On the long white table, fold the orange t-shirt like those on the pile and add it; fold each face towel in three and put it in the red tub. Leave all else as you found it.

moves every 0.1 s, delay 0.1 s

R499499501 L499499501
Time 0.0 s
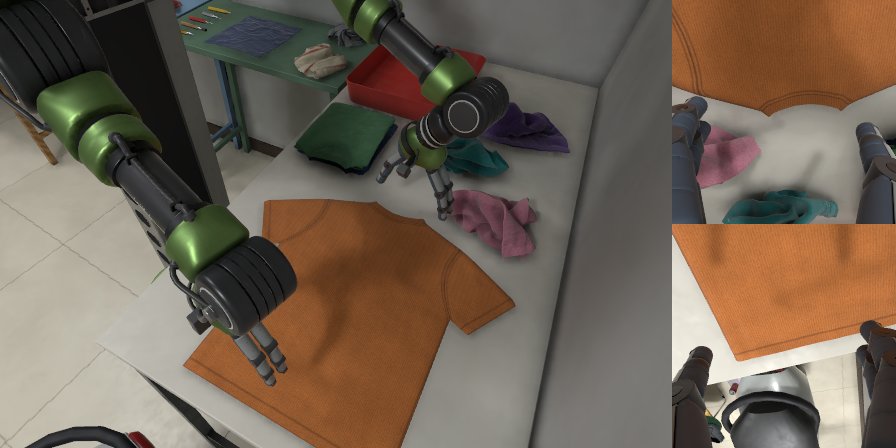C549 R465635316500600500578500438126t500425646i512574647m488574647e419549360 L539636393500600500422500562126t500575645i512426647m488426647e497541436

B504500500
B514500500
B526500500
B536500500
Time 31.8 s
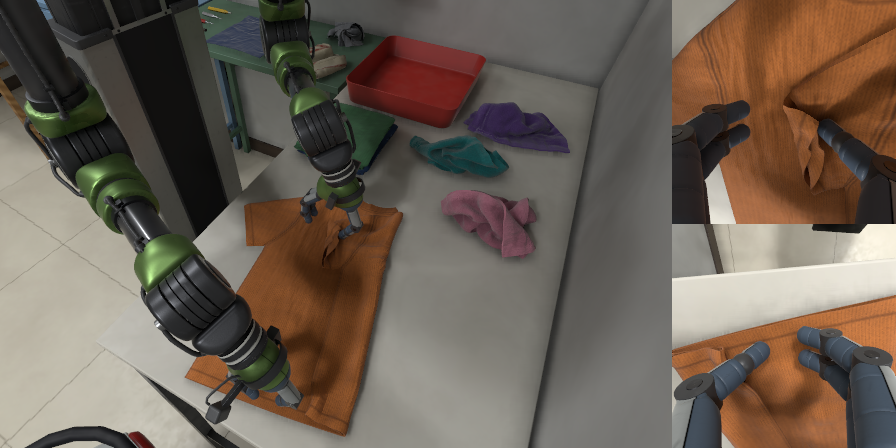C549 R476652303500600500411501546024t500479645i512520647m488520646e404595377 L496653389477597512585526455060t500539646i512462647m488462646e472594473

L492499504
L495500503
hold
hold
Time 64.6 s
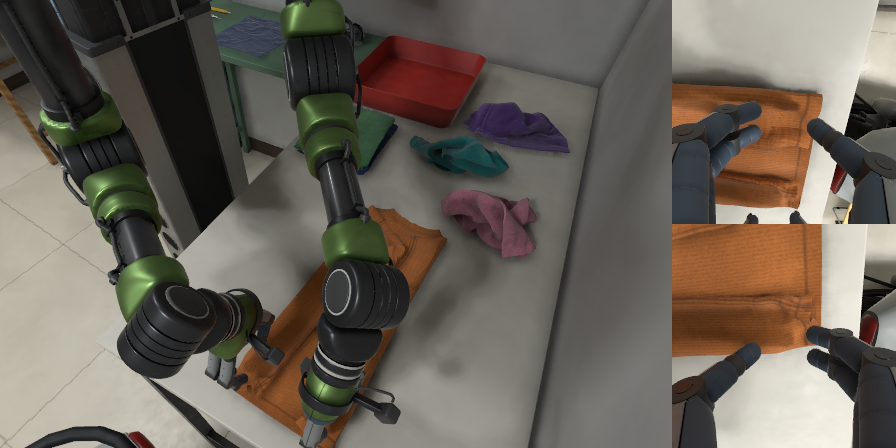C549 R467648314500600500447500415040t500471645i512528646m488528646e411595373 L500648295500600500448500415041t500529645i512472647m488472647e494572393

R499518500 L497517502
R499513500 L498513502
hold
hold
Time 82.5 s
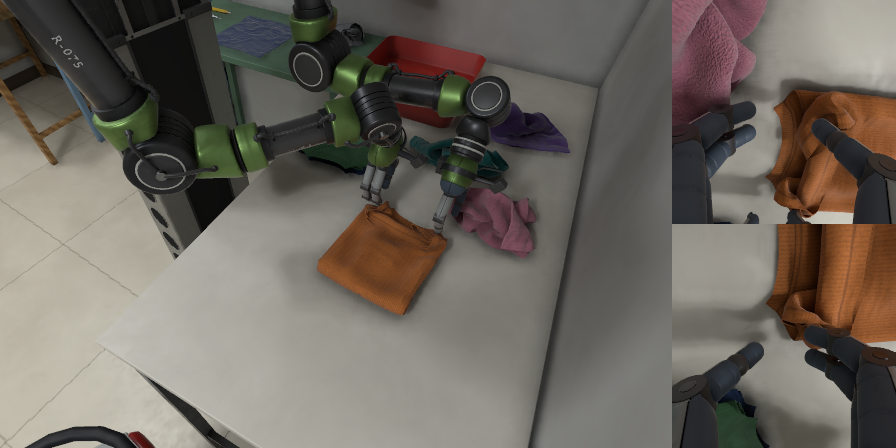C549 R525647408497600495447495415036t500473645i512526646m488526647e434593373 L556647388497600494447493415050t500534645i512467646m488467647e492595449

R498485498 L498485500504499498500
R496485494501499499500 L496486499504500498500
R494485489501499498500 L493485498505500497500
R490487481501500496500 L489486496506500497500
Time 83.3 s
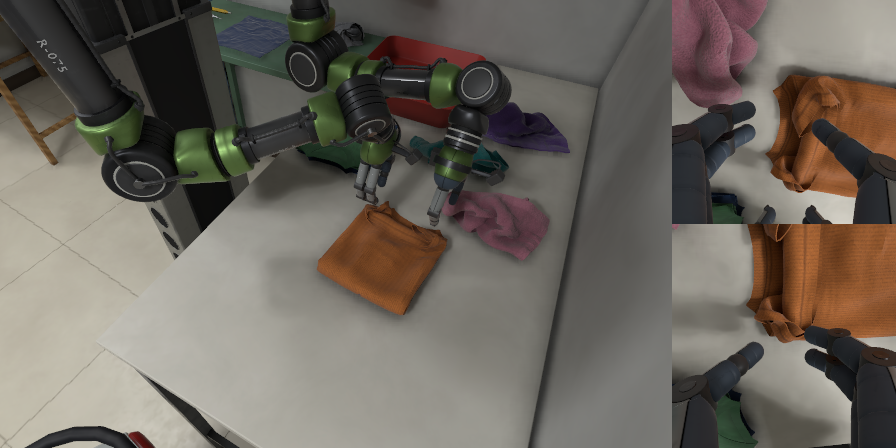C549 R521638399502600497448499415036t500473645i512526646m488526647e427595370 L552639387503600505448506415050t500534645i512467646m488467647e491595449

R484497463 L481496493506500496500
R484500460 L479499492507500496500
R483501456 L477500491507500496500
R483503453 L476501491507500496500
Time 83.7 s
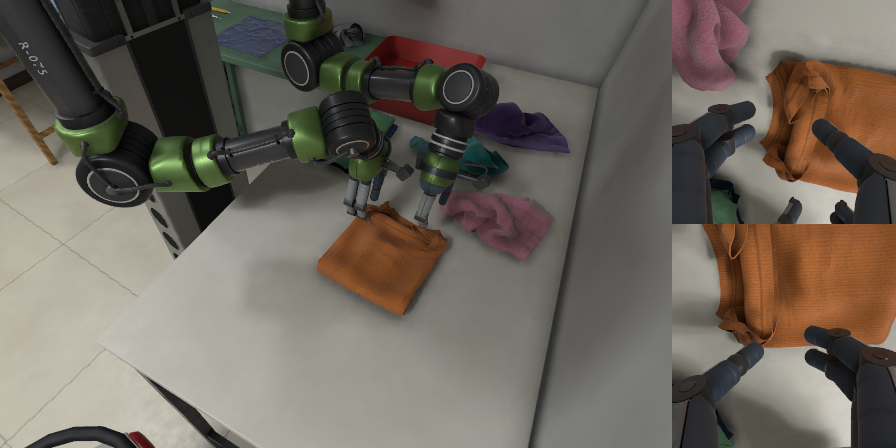C549 R516638387504600498448501415036t500473645i512526646m488526647e420595368 L546637384507599512449514415050t500534645i512467646m488467647e489595449

R483504452 L475502491507500496500
R485506456500500501500 L477503491507500497500
R487507462 L479504492506500497500
R490509470500500502500 L483506493505500498500
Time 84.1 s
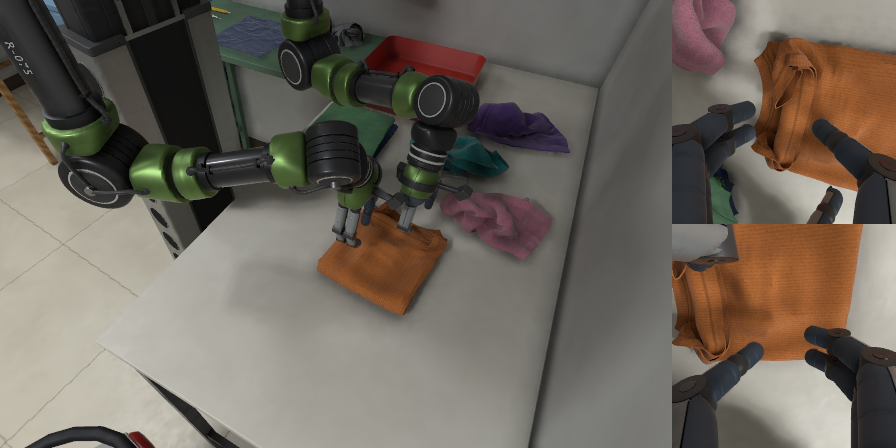C549 R511639371504600499448501415036t500473645i512526646m488526647e415595368 L538638381511597521449523417050t500534645i512467646m488467647e487595450

R493511477 L487508495504500498500
R495514483500500502500 L490510497504500498500
R497516487501500502500 L492511498503500498500
R498517491 L494512499
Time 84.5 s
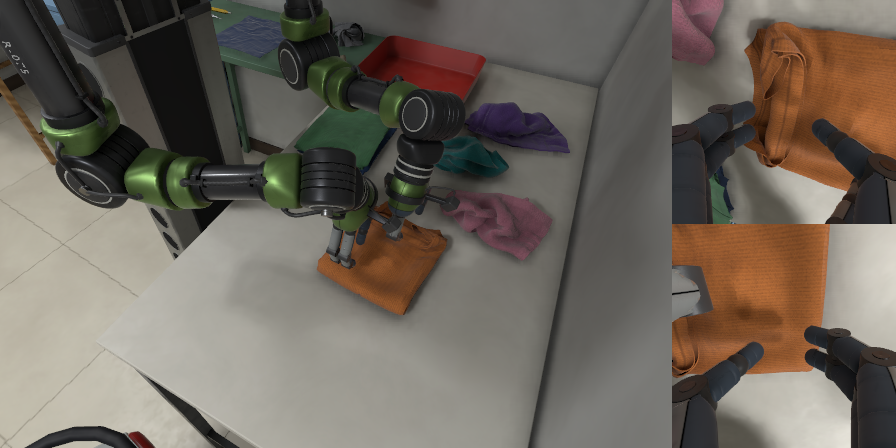C549 R509643364502600499448500415036t500473645i512526646m488526647e414595368 L534641380513596526450529418050t500534645i512467646m488467647e486595449

R498516494 L495511499502500499500
R498515497500500501500 L497510499
R498512498 L497508500
R499508499500500501500 L498505500
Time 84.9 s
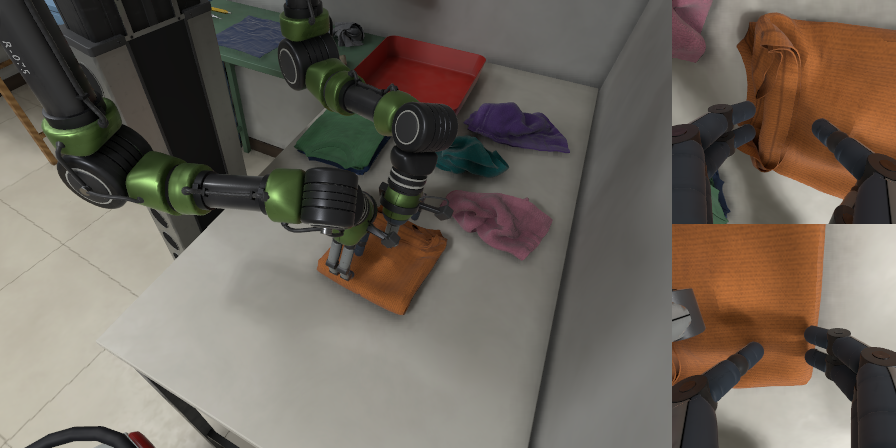C549 R508648362501600500448500415036t500473645i512526646m488526647e415595368 L533645379514595528450531419050t500534645i512467646m488467647e486595449

hold
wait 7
R500500501
R500502501
R499503501
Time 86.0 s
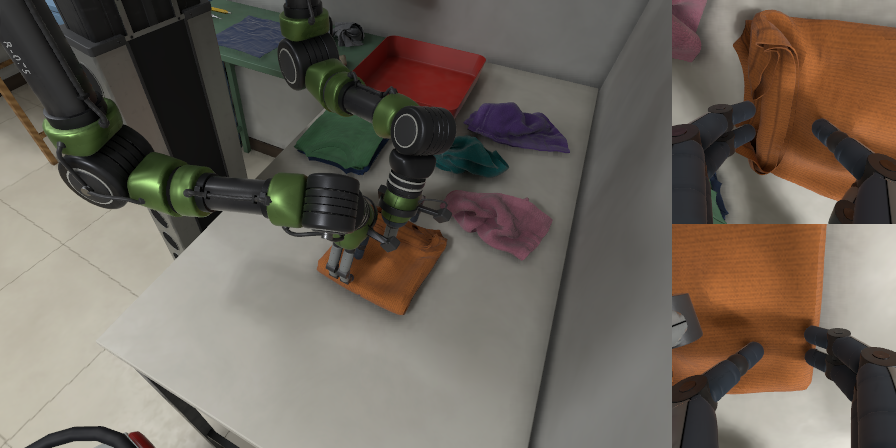C549 R508650361500600500448500415036t500473645i512526646m488526647e415595367 L533646379514595528450531419050t500534645i512467646m488467647e486595450

R499503500
R499504500
R499504500
R499504501
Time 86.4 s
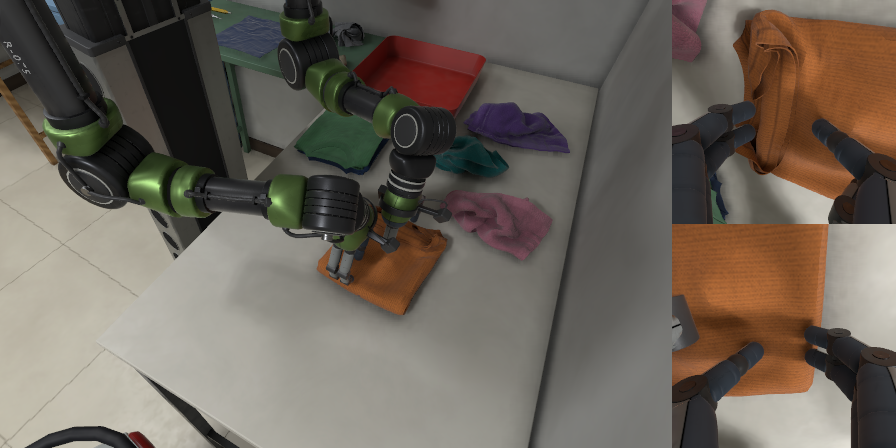C549 R508651361500600500448500415036t500473645i512526646m488526647e415595367 L533646379514595528450531419050t500534645i512467646m488467647e486595450

R499504501
R499504501
R499504500
R500504500
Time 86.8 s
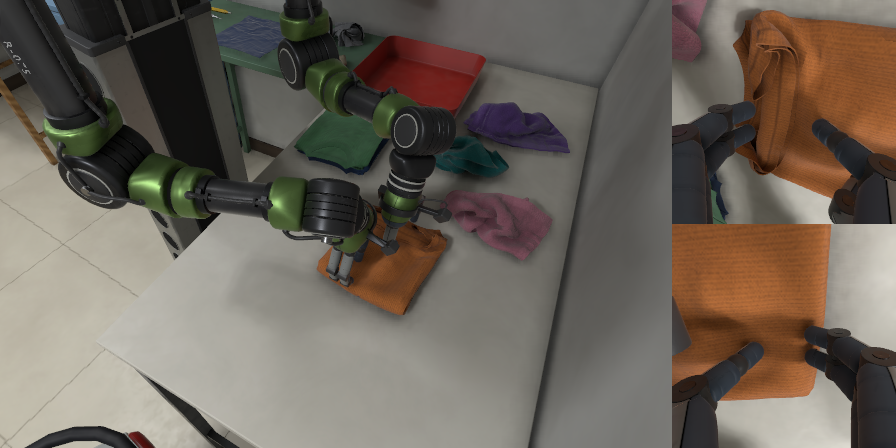C549 R508652361500600500448500415036t500473645i512526646m488526647e415595367 L533646379514595528450531419050t500534645i512467646m488467647e486595450

R500504500
R500504501
R499504501 L500500500
hold
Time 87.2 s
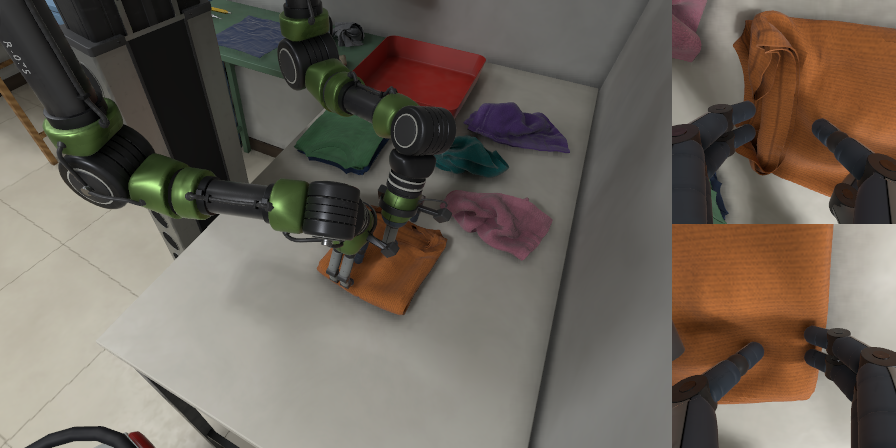C549 R508654361500600500448500415036t500473645i512526646m488526646e416595367 L533646379514595528450531419050t500534645i512467646m488467647e486595450

hold
hold
Rt500499501m500502501 L499501501
L499502500
L499503500
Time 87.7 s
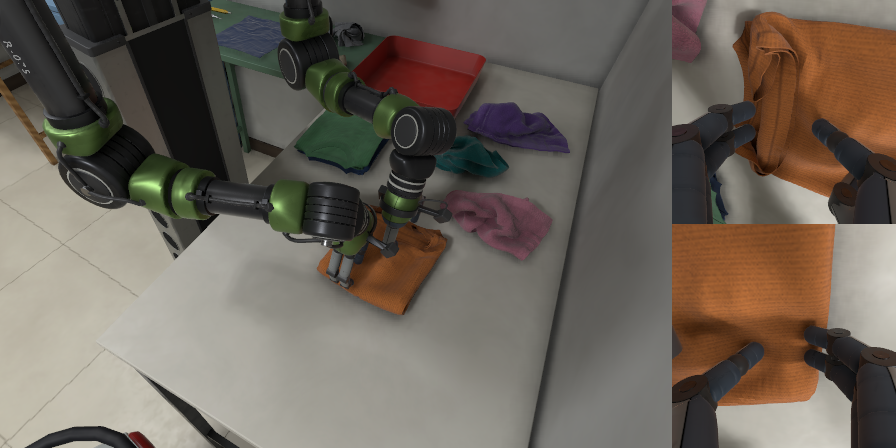C549 R508654361500600500448500415035t500473645i512526646m488525646e416595367 L533646379514595528450531419050t500534645i512467646m488467647e486595449

R499502500 L499504500
L499505500
Ri500500501 L499505500
L499505500
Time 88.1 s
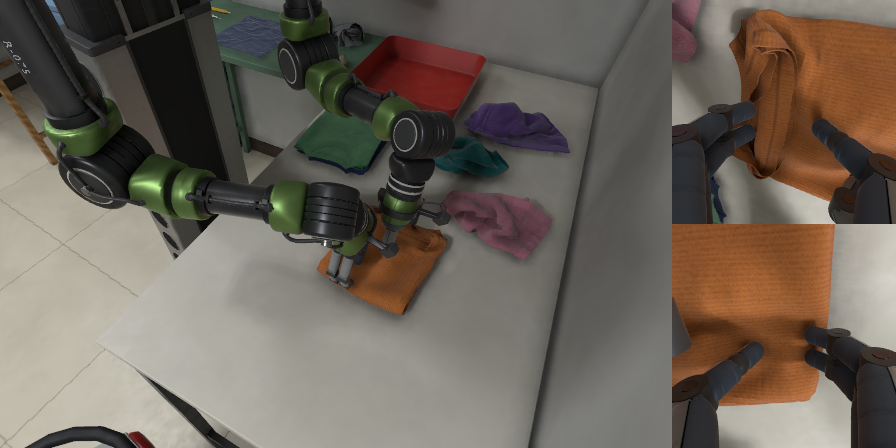C549 R508654361500600500448500415036t500473646i512526646m488526647e416595367 L533648379514595528450531419050t500534645i512467646m488467647e486595449

Rt500498500 L500505501
L500506502
Rm500502500 L501506503
L501504504
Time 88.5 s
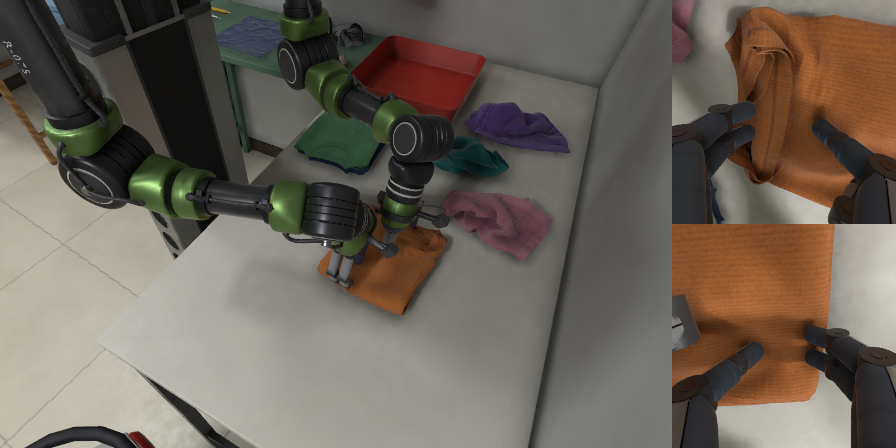C549 R508654361500600500448500415036t500473646i512526647m488526647e416595367 L533649379514595528450531419050t500534645i512467646m488467647e486595450

Ri500501500 L502502505
R499502501t500499500 L504501508
L505500510
Ri500500499 L506500511
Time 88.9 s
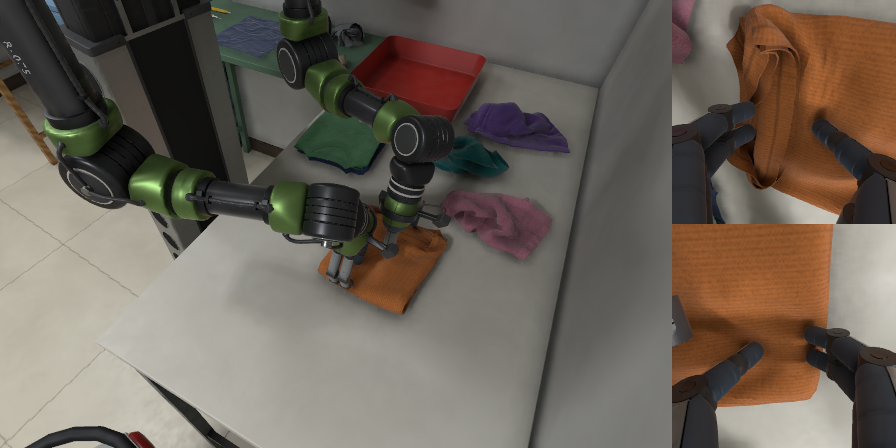C549 R508654361500600500448500415037t500473645i512526647m488527646e416595367 L534650381514595528450531419050t500534645i512467646m488467647e486595450

L506500512
Rm500500501 L506501512
L505501512
L506500511
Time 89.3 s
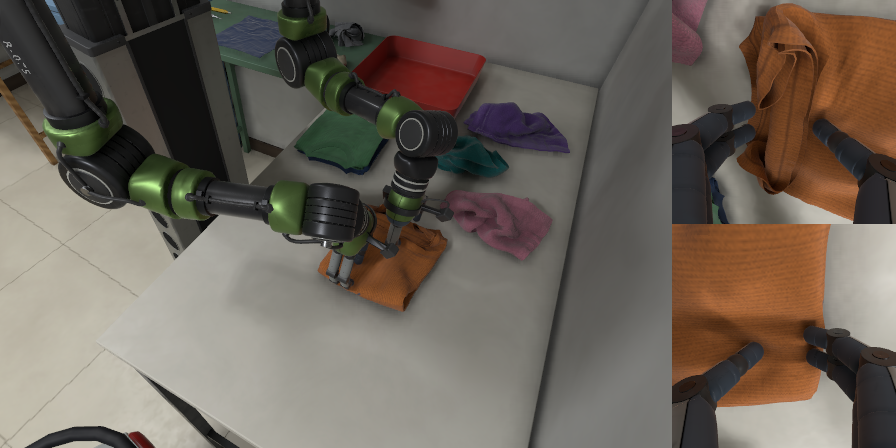C549 R508654361500600500448500415036t500473645i512525646m488527647e415595367 L536651384514595528450531419051t500535645i512467646m488467647e485595452

Rm500499500 L506500511
Ri500501501 L506500511
L506501511t500497500
L505501511
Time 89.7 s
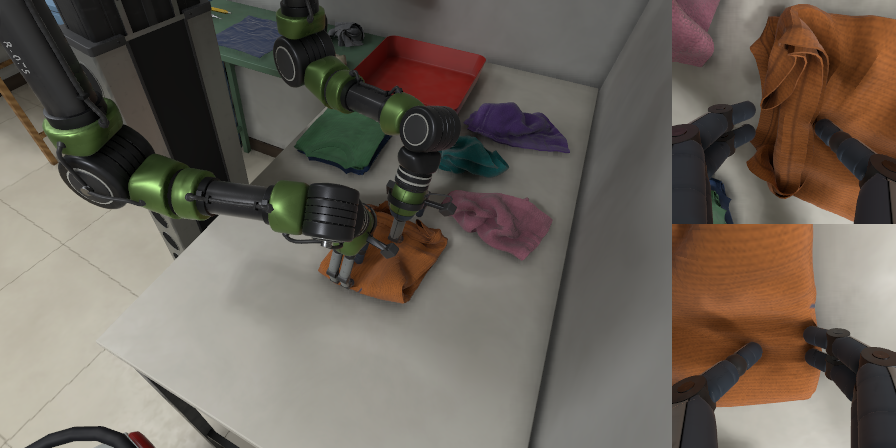C549 R509654361501600500448500415037t500471645i512526646m488526647e416595367 L538651388514595527450531419053t500537645i512467646m488467647e484595453

L505501511t500495500
Rt500502500 L506501511t500494500
Rt500503500 L506501511t500494500
Rt500504500 L506500511t500494500
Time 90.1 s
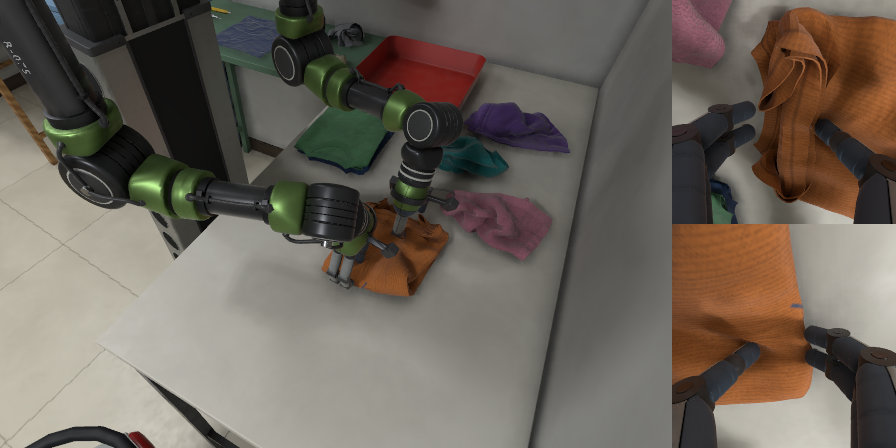C549 R509654361501600500448501415039t500470646i512526647m488526647e416595367 L540651391514595527450531419053t500537646i512467646m488467647e483595454

Rt500505500 L506500511t500493499
L506500511t500492499
Rt500506499 L505501510t500493499
Rt500505499 L504500509
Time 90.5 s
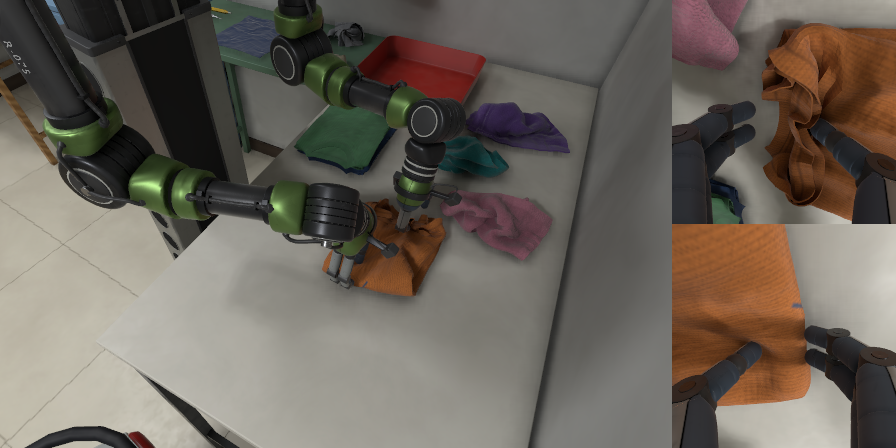C549 R509654362501600500448501415037t500472646i512526647m488526647e416595367 L542651394514595527450531419048t500531645i512467646m488467647e482595455

L504500508t500502500
L504500507t500504500
L503500506
Rt500501500 L503500505
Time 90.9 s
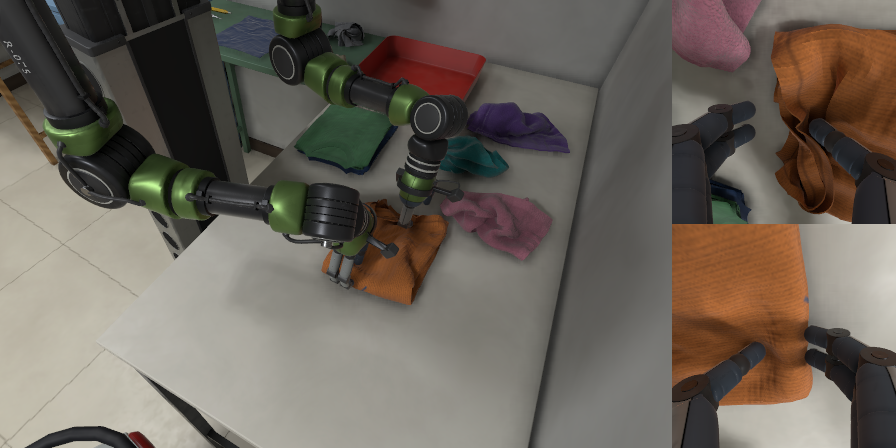C549 R509654361500600500448500415034t500475645i512526647m488526647e415595367 L543651397514595528450531419048t500532645i512467646m488467647e482595455

L502500505
L502500504
Rt500500499 L501500504
Rt500499500
